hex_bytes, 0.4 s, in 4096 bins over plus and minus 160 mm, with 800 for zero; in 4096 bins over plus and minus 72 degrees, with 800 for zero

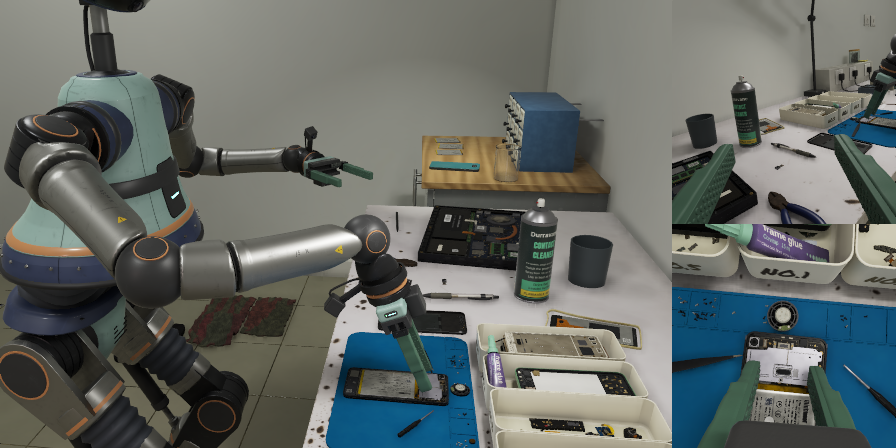R 124 531 798, 38 92 -4, -13 1 -99, 38. L 33 396 1369, 61 0 -79, -79 0 -61, 80. Camera 563, 0 35 94, 100 1 0

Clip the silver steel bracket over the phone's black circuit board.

8388068148037F9811923800800800800800800000
